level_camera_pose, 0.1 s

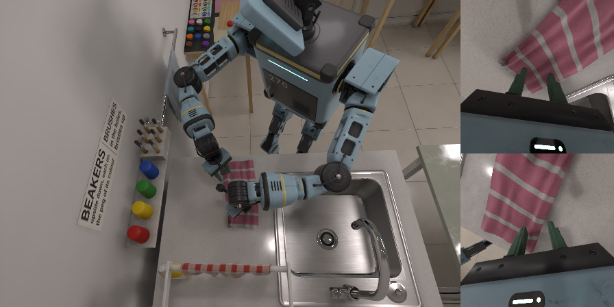R -140 1014 411, 16 97 -18, -73 0 -68, 41. L -67 1012 263, -2 100 3, 73 -1 69, 40. Base. Camera 1975, -10 89 45, 99 11 0
R465754353516597482427500432041 L483753316498600503573499569040 B500500500

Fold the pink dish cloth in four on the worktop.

R465754350519597484437499422041 L485753319496600503563500578040
